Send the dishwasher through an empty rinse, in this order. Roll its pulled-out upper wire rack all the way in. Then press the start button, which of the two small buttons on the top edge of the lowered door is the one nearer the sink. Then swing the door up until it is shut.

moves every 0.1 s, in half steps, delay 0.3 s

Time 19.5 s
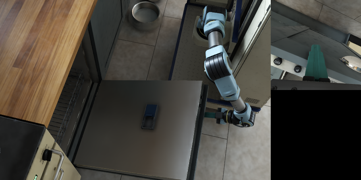C563 R579885408415546526487529405000e586783425

R447396514496498505500e475416563
R443400515496498505500e476420568
R438400516496500505500e478424573
R436404517496500505500e482430574
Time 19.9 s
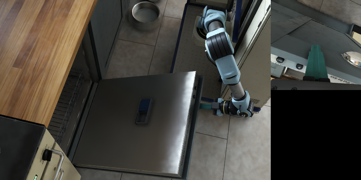C563 R569863410413544523488526404000e582763438

R434406516496498505500e487434578
R431408518496498507500e491440579
R427410518496498507500e495446580
R422412519496500507500e497450579
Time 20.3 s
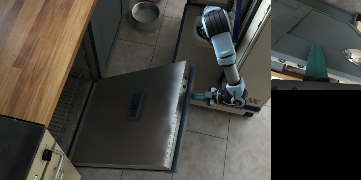C563 R555843414412543520488522403000e577748454

R420414520496500507500e503454577
R417418522496498507500e506460573
R415422523496498507500
R410428523496498507500
